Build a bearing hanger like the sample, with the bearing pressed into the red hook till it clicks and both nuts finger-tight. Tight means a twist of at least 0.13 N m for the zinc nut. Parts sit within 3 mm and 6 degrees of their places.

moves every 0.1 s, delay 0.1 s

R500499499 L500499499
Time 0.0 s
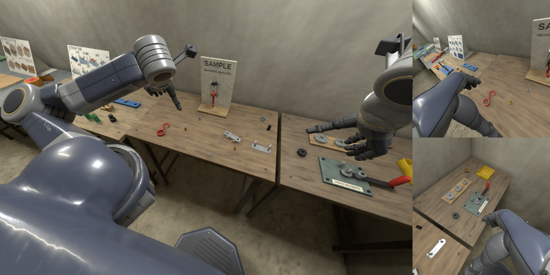C550 R583570309483589542595526483096t515488623i521606624m504606625r487607622l472604602e618541241 L467575361514596522563509423096t515512623i521394624m504394625r487393622l472396602e404551314 E532549

R500497499 L500497499
R500492498e500492500 L500491498e501492501
R500484498e500484500 L500483498e500483501
R500477498e500479500 L500477498e501478501
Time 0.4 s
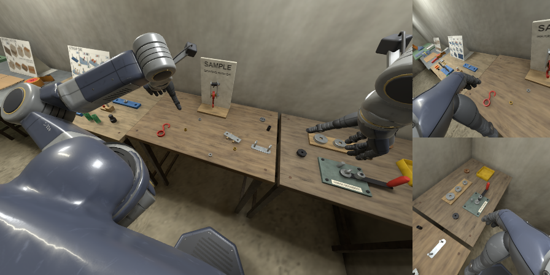C550 R583569309483589542595526483096t515488623i521606624m504606625r487607622l472604602e618540241 L467575361514596522563508423096t515512623i521394624m504394625r487393622l472396602e404551314 E532549

R500475498e499478500 L500475498e501478501
R500477499e499480500 L500477499e501480501
R500482499e500483501 L500481499e501483501
R500482499e500482501 L500481499e501482501
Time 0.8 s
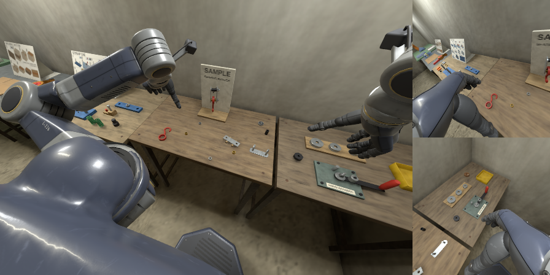C550 R583568309483589542595526483096t515488623i521606624m504606625r487607622l472604602e618540241 L467573361514596522563508423096t515512623i521394624m504394625r487393622l472396602e404551314 E532549

R500481499e500481500 L501481499e501481501
R500483498e500483500 L500483498e501483501
R500482498e501483500 L500482498e500483501
R500482498e501482500 L500482498e500481500
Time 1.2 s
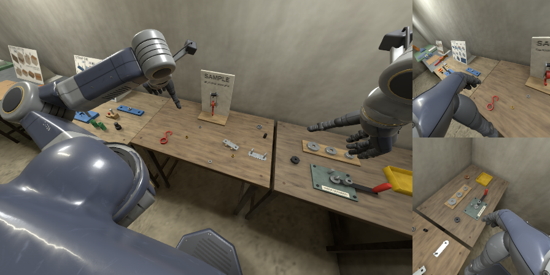C550 R583568309483589542595526483096t515488623i521606624m504606625r487607622l472604602e618540241 L467573361514596522563508423096t515512623i521394624m504394625r487393622l472396602e404552314 E532549

R500487498e501485500 L500487499e500484500
hold
hold
L500499498
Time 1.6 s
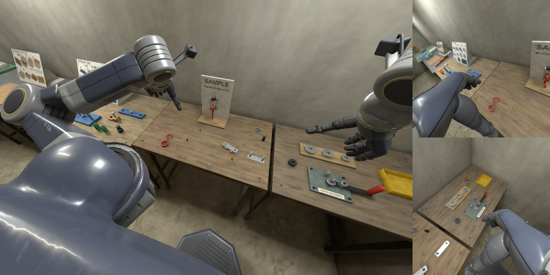C550 R583570309483589542595526483096t515488623i521606624m504606625r487607622l472604602e618540241 L467575361514596522563508423096t515512623i521394624m504394625r487393622l472396602e404552314 E532549

hold
hold
B500501501
B502505509
B504512524
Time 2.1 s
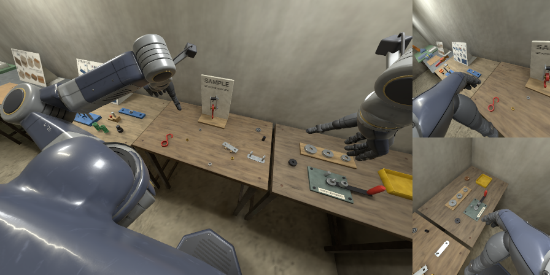C550 R583570309483589542595526483096t515488623i521606624m504606625r487607622l472604602e618540241 L467575361514596522563508423096t515512623i521394624m504394625r487393622l472396602e404551314 E532549

B507519539
B509526551
B510532561
B510535567
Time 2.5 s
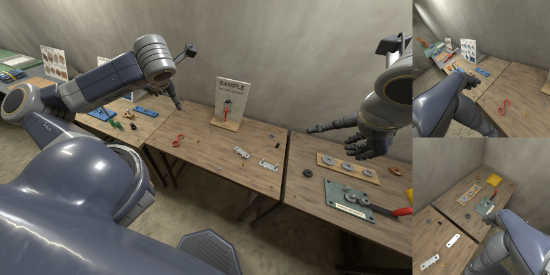C550 R583570309483589542595527483096t515488623i521606624m504606625r487607622l472604602e615541247 L467575361514596523563509423096t515512623i521394624m504394625r487393622l472396602e400551315 E532549

B510535569
B510534566
B510531560
B508526551
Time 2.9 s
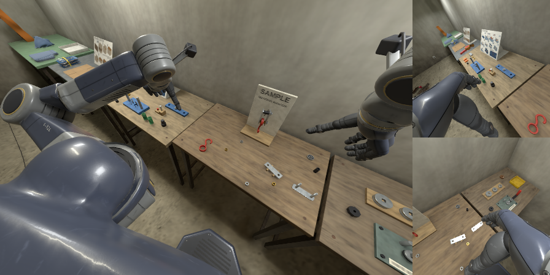C550 R583570308483589542595526483096t515488623i521606624m504606625r487607622l472604602e618540240 L467575361515596522563508423096t515512623i521394624m504394625r487393622l472396602e404551313 E532549

B506519539
B504512524
hold
hold
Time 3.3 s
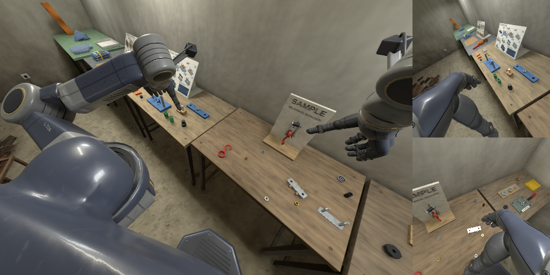C550 R584570308483589541595526483096t515488623i521606624m504606625r487607622l472604602e619540241 L467575360515596522563508423096t515512623i521394624m504394625r487393622l472396602e404551313 E532549

L503498497
hold
hold
hold
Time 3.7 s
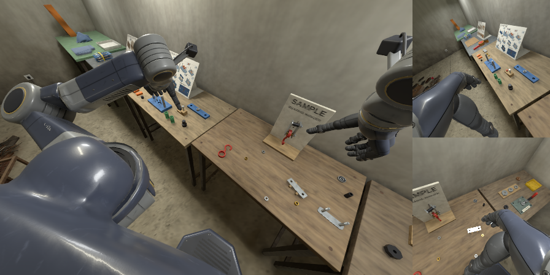C550 R583570309483589542595526483096t515488623i521606624m504606625r487607622l472604602e617540242 L467575361514596523563509423096t515512623i521394624m504394625r487393622l472396602e403551315 E532549

hold
hold
hold
E497500
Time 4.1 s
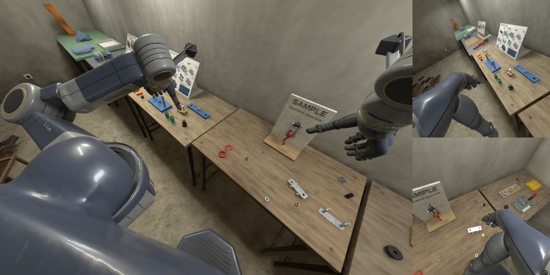C550 R583570309483589542595526483096t515488623i521606624m504606625r487607622l472604602e618540241 L467575361514596522563508423096t515512623i521394624m504394625r487393622l472396602e404551314 E532549

E482501
E455502
E422504
E392505
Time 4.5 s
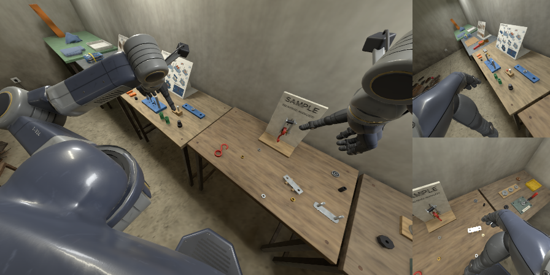C550 R578570315480589540596526490096t515488623i521606624m504606625r487607622l472604602e617540250 L458575358513596523569508428096t515512623i521394624m504394625r487393622l472396602e398551307 E528550

E369506
E356507
E355507
E367507
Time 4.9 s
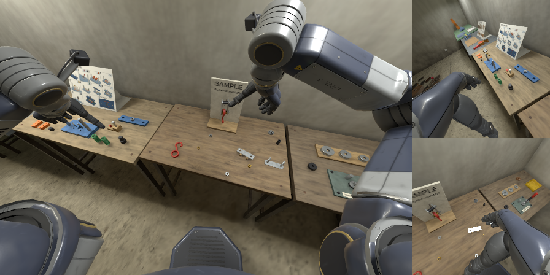C552 R525569342462589525588526539096t515488623i521606624m504606625r487607622l472604602e592540306 L399574320499596527596508472096t515512623i521394624m504394625r487393622l472396602e373551246 E498551

E389506
E421504
E455502
hold
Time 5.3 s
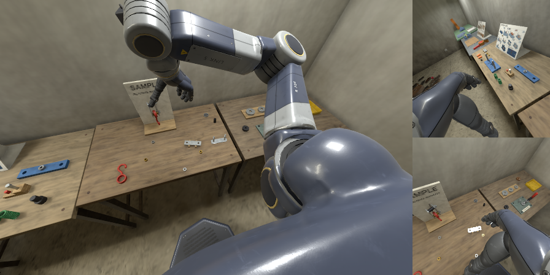C553 R466569340455589503557526578096t515488623i521606624m504606625r487607622l472604602e542539342 L368574258486596523597508523096t515512623i521394624m504394625r487393622l472396602e383550181 E468553

hold
hold
hold
hold
hold
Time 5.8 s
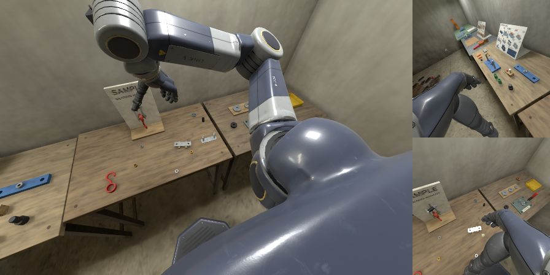C553 R458569337455589500551526582096t515488623i521606624m504606625r487607622l472604602e534539344 L367574248485596522595508530096t515512623i521394624m504394625r487393622l472396602e387550172 E464553

hold
Ri499500500m500490500r500497501
Ri497500500m500466493r500476499l501488505
Ri495500500m501446471r501442481l505457504
Ri495500500m502453457r502441455l507438480
Rm501475463r503465451l505452456
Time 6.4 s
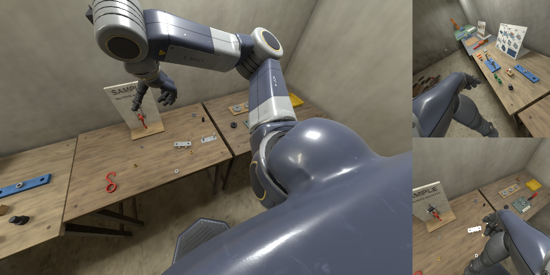C553 R458569337455589500551526582078t515488623i517605624m505558606r488560612l475572609e534539344 L367574248485596522595508530096t515512623i521394624m504394625r487393622l472396602e387550172 E464553

Rl503480459
Rm501498493
Rm501500495l500501492
Rm500500496r500500498
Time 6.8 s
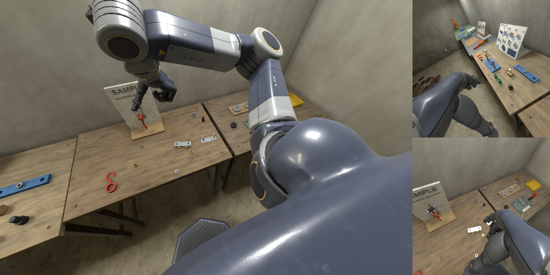C553 R458569337455589500551526582072t515488623i515605624m506543578r490540570l479538564e534539344 L367574248485596522595508530096t515512623i521394624m504394625r487393622l472396602e387550173 E464553

Rr500500498l500501497
Rr500500498
Rr500500498
Rr500500498
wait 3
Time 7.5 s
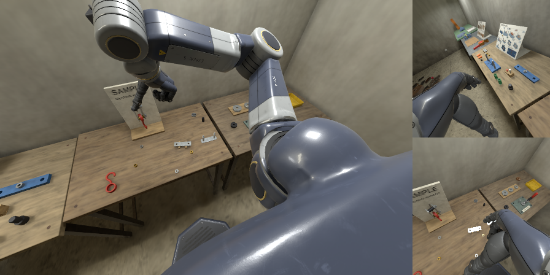C553 R458569337455589500551526582072t515488623i515605624m506543574r490540566l479539559e534539344 L367574248485596522595508530096t515512623i521394624m504394625r487393622l472396602e387550172 E464553

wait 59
R508514510502502501500t500505502i500489502e513503501 L496499487500496500500e509490488
R515529521504503501500t500512501i500483498e525510502 L491499475500492500500e519480476
R519536527504504502500i500485496e531512501 L491499470500490500500e522481474
R520538529505504502500t500511499i500487487e532511499 L493499472500491500500e517491480
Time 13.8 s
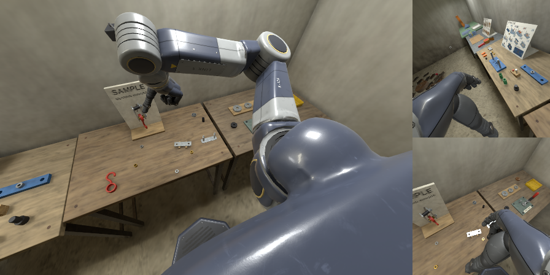C553 R462577343454589504553524581055t515496625i515590624m506543574r490540566l479539559e540541345 L364574241483596520592508537096t515512623i521394624m504394625r487393622l472396602e391546167 E464553

R520539530505504502500t500510494i501488485e530508497 L497499483500495500500e509498490
R520540530505504502500t500512487i501489489e528508496 L499499494
R520540530505505501500t500511484i501490495e523512497
R519539530505505501500t501511488i501494499 L501500500500499501500
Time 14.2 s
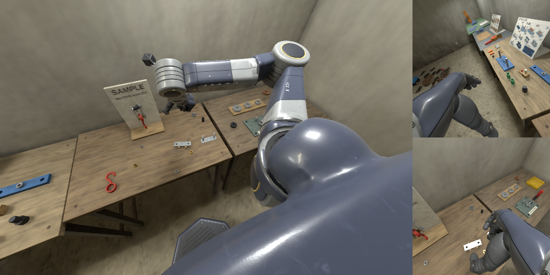C553 R469593356452587513557520580035t516509618i516576609m506543574r490540566l479539559e553545344 L362574235482597519590508543096t515512623i521394624m504394625r487393622l472396602e396544161 E464553

R519539530506505502500t501511494i500496500
R520539529506505502500t500501500i501497499 L501499499500500500500
R520539529506504501500t500507498i502490496m500500497r500500498l500500498 L501499499
R520539530506504501500t500502499i500499500m501500500r500501500l500500501
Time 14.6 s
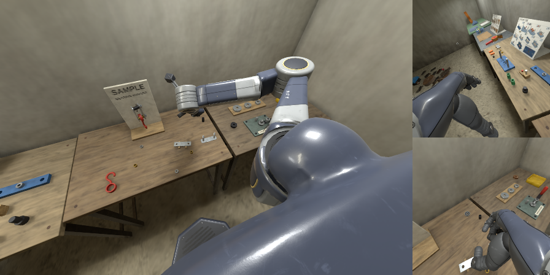C553 R478613371452584524563514576021t516520607i517568607m506543574r490540566l479539559e561554342 L362574235482596519589508544096t515512623i521394624m504394625r487393622l472396602e396544161 E464553

R519540530505505501500i499503501m500500501l500500501
R519540530505505501500t501501500i499505502r500500501
R519539530506505501500
R520539530506505501500
